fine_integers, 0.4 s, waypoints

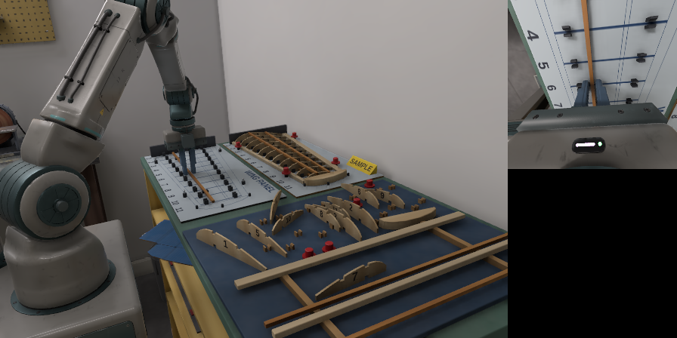R 380 403 18, 0 0 -100, 100 0 0, 13. Base. Camera 161 -663 387, 34 88 -34, 92 -39 -7
38023,40317,1791,-22207,-22189,-23,1313,0,0,0

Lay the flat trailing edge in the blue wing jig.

38397,39062,6155,-22158,-22329,-111,1313,44,0,4
